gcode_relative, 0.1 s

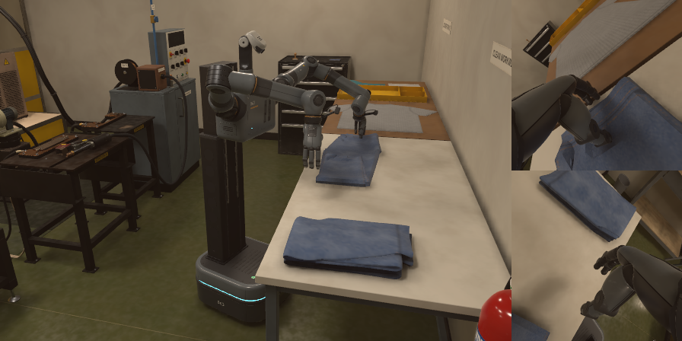R 523 -207 1005, -15 39 -91, 33 -85 -42, 73, tips 17 2 123, 28 91 125, 6 91 125, -17 91 121. L 369 652 842, 1 -1 -100, 33 -95 1, 68, tips 17 -4 124, 27 -89 125, 6 -88 124, -16 -88 121. Base. Camera 1234 -1625 1590, -53 76 -37, 82 57 -2

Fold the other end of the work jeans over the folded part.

T1 G91 G1 X0.0 Y0.0 Z0.0 A0.0 B0.0 C0.0 S72.3
T2 G91 G1 X0.0 Y0.0 Z-1.5 A0.0 B0.0 C0.0 S68.1
